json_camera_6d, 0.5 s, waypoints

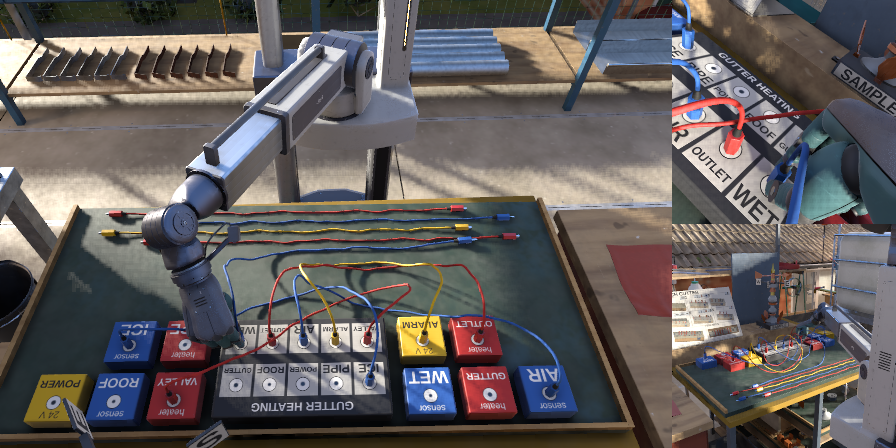R -174 198 839, 23 60 77, 28 71 -64, 0, tips 15 40 122, 16 62 122, 7 33 72, -8 29 65, -17 31 58. Base. Camera 849, 0 -64 -77
{"arm": {"position": [-0.174, 0.198, 0.839], "rotation": [0.931, -0.364, 0.002, 0.280, 0.712, -0.644], "gripper": 0.000, "thumb": [0.015, 0.040, 0.122], "index": [0.016, 0.062, 0.122], "middle": [0.007, 0.033, 0.072], "ring": [-0.008, 0.029, 0.065], "little": [-0.017, 0.031, 0.058]}, "base": [0.000, 0.000, 0.000]}

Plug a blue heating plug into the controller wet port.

{"arm": {"position": [-0.173, 0.209, 0.852], "rotation": [0.943, -0.332, -0.023, 0.238, 0.719, -0.653], "gripper": 0.000, "thumb": [0.021, 0.079, 0.098], "index": [0.024, 0.025, 0.104], "middle": [0.007, 0.033, 0.071], "ring": [-0.009, 0.030, 0.064], "little": [-0.016, 0.031, 0.057]}, "base": [0.000, 0.000, 0.000]}
